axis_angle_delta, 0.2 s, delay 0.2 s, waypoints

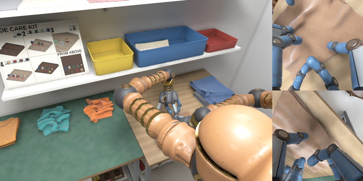R 478 10 52, 34 0 -94, 1 100 0, 76, tips 0 -47 179, -20 0 142, 0 48 179, -68 1 179. L 646 8 52, -33 0 -94, 1 100 0, 76, tips 0 48 179, 68 0 179, 0 -48 179, 20 0 142. Base. Camera -34 492 920, 73 -26 -64, -34 -94 1

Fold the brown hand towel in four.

right position: 0.1 0.1 -1.5; rotation: 0.16 0.18 0.97 0.9; gripper: 7.6; thumb: 0.0 0.0 0.0; index: 0.0 0.0 0.0; middle: 0.0 0.0 0.0; ring: -0.2 0.0 0.0
left position: 0.0 -0.1 -1.5; rotation: -0.20 -0.06 0.98 1.0; gripper: 7.5; thumb: 0.0 0.0 0.0; index: 0.2 0.0 0.0; middle: 0.0 0.0 0.0
base: 0.0 0.0 0.0
